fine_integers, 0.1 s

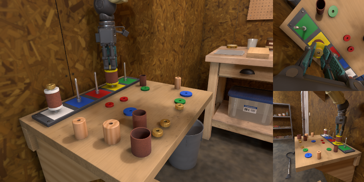R 887 -504 994, 1 0 -100, -13 99 0, 25. Base. Camera 631 209 1165, 19 -91 -37, -98 -19 -4
88745,-50366,99414,-2039,31254,8,2476,0,0,0

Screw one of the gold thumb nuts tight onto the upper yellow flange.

88680,-50333,99443,-2037,31271,41,3892,-4,0,0
